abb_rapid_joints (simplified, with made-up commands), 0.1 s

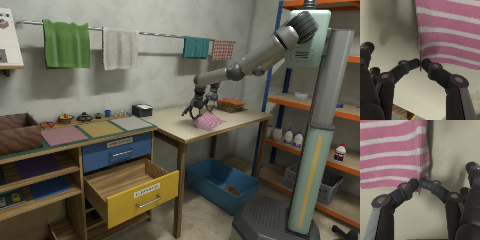R joints 39 24 -33 56 -70 -49 95, 610 -257 831, 11 4 -99, 98 -16 10, 0, tips 0 -11 144, 23 78 145, 0 6 145, -23 78 145. L joints 48 -1 -48 40 -52 -48 85, 639 -6 827, 18 -13 -98, -98 5 -19, 0, tips 0 11 144, 23 -78 145, 0 -7 145, -23 -78 145. Torso joints 885. Base. Camera 84 1497 1286, 39 -88 -29, -91 -42 6
T_ROB_R: MoveAbsJ [39.1,24.0,-33.4,56.3,-70.5,-49.5,95.0], v10, fine, tool0;
T_ROB_R: g_MoveTo 0.0;
T_ROB_R: Set_thumb [0.0,-10.9,143.8];
T_ROB_R: Set_index [23.0,78.0,145.2];
T_ROB_R: Set_middle [0.0,6.4,144.8];
T_ROB_R: Set_ring [-23.0,78.1,144.8];
T_ROB_L: MoveAbsJ [47.6,-0.7,-48.3,39.6,-51.5,-47.9,84.9], v10, fine, tool0;
T_ROB_L: g_MoveTo 0.3;
T_ROB_L: Set_thumb [0.0,11.3,143.9];
T_ROB_L: Set_index [23.0,-77.8,144.8];
T_ROB_L: Set_middle [0.0,-6.8,144.8];
T_ROB_L: Set_ring [-23.0,-77.6,145.3];
Set_torso [885.4];
Set_base [0.0,0.0,0.0];

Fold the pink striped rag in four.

T_ROB_R: MoveAbsJ [38.1,25.1,-33.0,60.0,-71.2,-50.2,96.4], v150, fine, tool0;
T_ROB_R: Set_thumb [0.0,-2.7,140.5];
T_ROB_R: Set_index [23.0,78.3,145.2];
T_ROB_R: Set_middle [0.0,-5.4,139.5];
T_ROB_R: Set_ring [-23.0,78.5,145.1];
T_ROB_L: MoveAbsJ [46.2,1.1,-48.5,45.1,-52.5,-49.7,87.2], v300, fine, tool0;
T_ROB_L: g_MoveTo 0.0;
T_ROB_L: Set_thumb [0.0,3.7,140.5];
T_ROB_L: Set_index [23.0,-78.4,144.7];
T_ROB_L: Set_middle [0.0,4.9,139.5];
T_ROB_L: Set_ring [-23.0,-77.1,145.0];
